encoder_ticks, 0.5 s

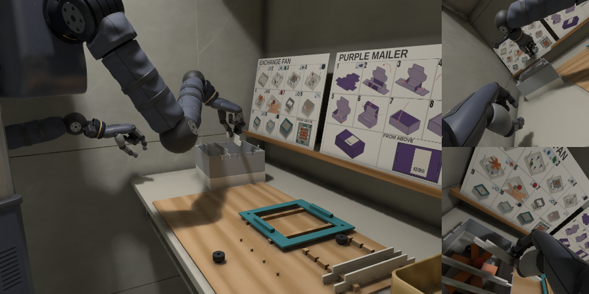R joints 23 19 -25 105 -15 -100 63, 559 -268 978, 9 -10 -99, 69 -71 13, 0, tips 15 42 123, 24 53 126, 7 54 125, -10 43 56, -22 42 51. L joints -25 8 -33 124 -17 -29 10, 370 -5 929, 47 -24 -85, -76 39 -53, 12, tips 15 -28 124, 15 -66 125, 6 -44 74, -10 -40 66, -21 -40 59. Torso joints 821. Base. Camera -427 -875 1189, 81 54 -22, 55 -83 -3
2305,2268,1766,3241,1880,915,2760,0,15,42,123,24,53,126,7,54,125,-10,43,56,-22,42,51,1760,2145,1674,3454,1857,1715,2166,12,15,-28,124,15,-66,125,6,-44,74,-10,-40,66,-21,-40,59,821,0,0,2048

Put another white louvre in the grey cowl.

2341,2223,1724,3152,1888,993,2744,0,23,89,89,17,26,110,4,29,108,-10,43,56,-21,42,51,1761,2145,1674,3455,1858,1714,2166,12,15,-29,124,15,-66,125,6,-44,74,-10,-40,65,-21,-40,59,821,0,0,2048
